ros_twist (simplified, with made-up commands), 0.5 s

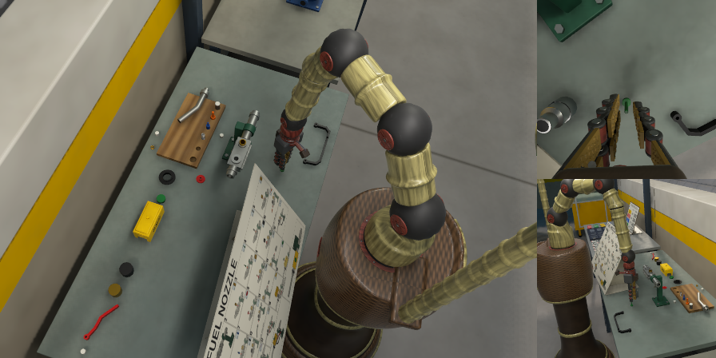R 377 -336 62, 0 0 -100, -57 -82 0, 20. Base. Camera 374 526 1556, 2 -46 -89, -97 -23 9

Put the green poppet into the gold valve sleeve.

twist: {linear: {x: -0.001, y: 0.000, z: -0.010}, angular: {x: 0.00, y: 0.00, z: 0.00}}
gripper: {position: 0.000}
cmd_vel: {linear: {x: 0.000, y: 0.000}, angular: {z: 0.000}}
